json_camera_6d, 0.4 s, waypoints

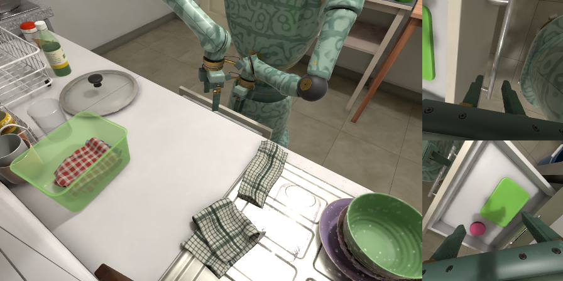R -1 -151 894, -6 73 68, 26 67 -69, 105. L 120 -134 1131, -22 81 54, 56 -35 75, 36. Base. Camera 810, 2 -66 -75
{"right": {"position": [-0.001, -0.151, 0.894], "rotation": [0.963, -0.135, 0.234, 0.262, 0.674, -0.690], "gripper": 0.105}, "left": {"position": [0.120, -0.134, 1.131], "rotation": [-0.802, -0.463, 0.377, 0.557, -0.352, 0.753], "gripper": 0.036}, "base": [0.000, 0.000, 0.000]}

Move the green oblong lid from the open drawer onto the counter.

{"right": {"position": [-0.008, -0.089, 0.938], "rotation": [0.771, -0.444, 0.456, 0.636, 0.564, -0.526], "gripper": 0.105}, "left": {"position": [0.174, -0.120, 1.032], "rotation": [-0.812, -0.454, 0.368, 0.577, -0.522, 0.629], "gripper": 0.036}, "base": [0.000, 0.000, 0.000]}
